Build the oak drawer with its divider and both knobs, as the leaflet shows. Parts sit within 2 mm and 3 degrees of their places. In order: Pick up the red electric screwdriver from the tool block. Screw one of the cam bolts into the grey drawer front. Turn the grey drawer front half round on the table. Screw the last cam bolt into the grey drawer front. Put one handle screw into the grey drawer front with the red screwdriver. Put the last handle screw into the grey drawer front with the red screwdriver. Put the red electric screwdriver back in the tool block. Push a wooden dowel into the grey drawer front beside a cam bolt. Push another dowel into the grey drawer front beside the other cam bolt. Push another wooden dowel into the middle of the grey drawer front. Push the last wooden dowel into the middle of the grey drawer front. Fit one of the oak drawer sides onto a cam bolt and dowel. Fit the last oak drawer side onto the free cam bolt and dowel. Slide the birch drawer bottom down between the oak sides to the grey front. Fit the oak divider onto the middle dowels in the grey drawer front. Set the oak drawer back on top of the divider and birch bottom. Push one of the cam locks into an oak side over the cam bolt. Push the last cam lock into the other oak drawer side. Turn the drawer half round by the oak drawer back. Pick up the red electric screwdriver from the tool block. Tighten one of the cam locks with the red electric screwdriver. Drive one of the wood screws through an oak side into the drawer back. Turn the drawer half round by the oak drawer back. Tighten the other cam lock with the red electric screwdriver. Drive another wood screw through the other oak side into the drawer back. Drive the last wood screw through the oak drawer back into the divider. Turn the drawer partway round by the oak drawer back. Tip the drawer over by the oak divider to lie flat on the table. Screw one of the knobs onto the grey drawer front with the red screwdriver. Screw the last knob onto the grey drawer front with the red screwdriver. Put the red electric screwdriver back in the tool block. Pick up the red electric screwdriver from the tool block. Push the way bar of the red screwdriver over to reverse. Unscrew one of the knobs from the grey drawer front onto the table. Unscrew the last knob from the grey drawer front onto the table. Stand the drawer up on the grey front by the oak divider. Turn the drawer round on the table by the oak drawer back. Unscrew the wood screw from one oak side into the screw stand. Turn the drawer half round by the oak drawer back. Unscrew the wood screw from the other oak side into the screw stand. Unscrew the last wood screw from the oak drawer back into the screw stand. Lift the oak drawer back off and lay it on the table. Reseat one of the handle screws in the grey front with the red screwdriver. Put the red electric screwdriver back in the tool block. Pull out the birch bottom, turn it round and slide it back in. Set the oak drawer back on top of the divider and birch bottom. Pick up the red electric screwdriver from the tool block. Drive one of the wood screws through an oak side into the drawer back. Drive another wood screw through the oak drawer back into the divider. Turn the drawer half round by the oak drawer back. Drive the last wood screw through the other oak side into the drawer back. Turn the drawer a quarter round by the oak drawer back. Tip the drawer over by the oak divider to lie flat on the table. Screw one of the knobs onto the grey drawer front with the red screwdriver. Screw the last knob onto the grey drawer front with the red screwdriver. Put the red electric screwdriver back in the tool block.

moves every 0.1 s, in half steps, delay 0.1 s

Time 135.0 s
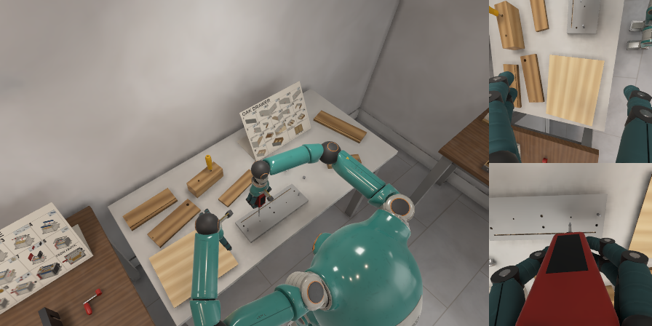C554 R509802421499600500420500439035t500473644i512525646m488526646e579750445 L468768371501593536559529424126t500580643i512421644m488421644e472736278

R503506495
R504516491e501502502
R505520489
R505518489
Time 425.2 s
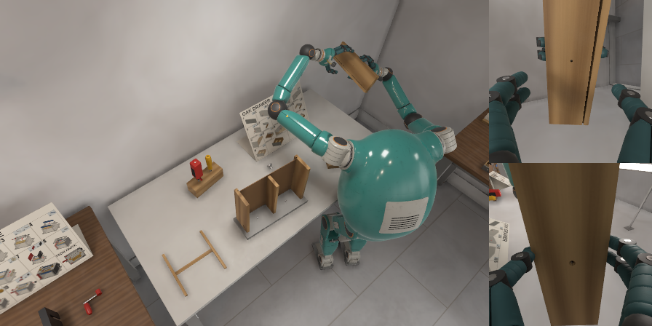C554 R637748581415458469540409514088t500446645i512551647m488551646e719806540 L617740583586542530460591486110t500564645i512437646m488437647e532756513

L500500500
R500496498 L500496498
R501478496504500501500e463498491 L501480494502500500500e512508509
R501456494e430482482 L502456492504500501500e531512516
R498442491504500501500e426456474 L500442492504500501500e544500514
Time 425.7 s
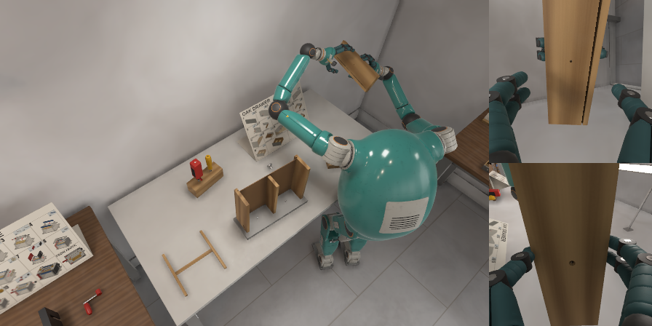C554 R637745581415458468540409512088t500446645i512551647m488551646e716806540 L618737583586542530460591487110t500564645i512437646m488437647e533756514

R497452495e437442471 L499452496e548492507
R498470501498500500500e447444471 L499474504e547494501
R498498510494500499500e458466478 L499500512496500499500e542510506
R497516512e474492488 L499518514494498499500e529522509
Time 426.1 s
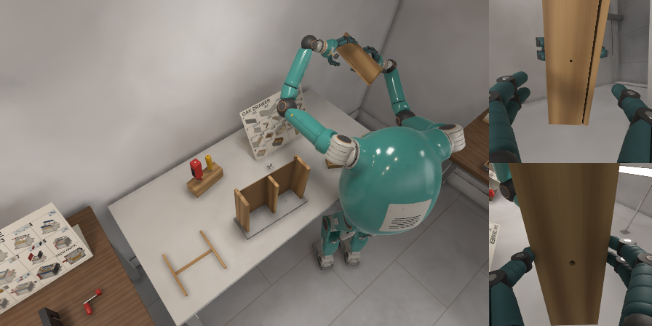C554 R637736580415458467540409511088t500446645i512551647m488551646e702795534 L617727582585542531460591489110t500564645i512437646m488437647e543755516

R498516508
L500496500
hold
hold
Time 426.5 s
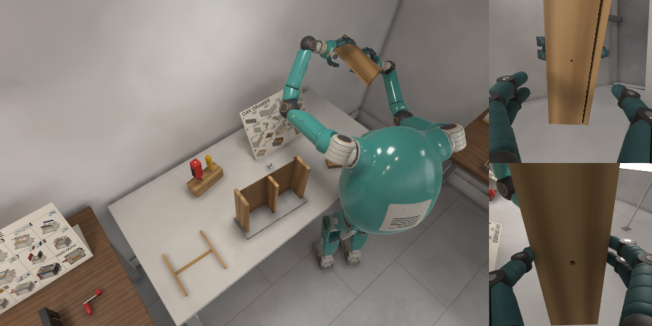C554 R637738581415458468540409514088t500446645i512551647m488551646e699795533 L617730584585542530460591486110t500564645i512437646m488437647e546758517

B499501501
B498504503
L500498498 B496507506
B494511510
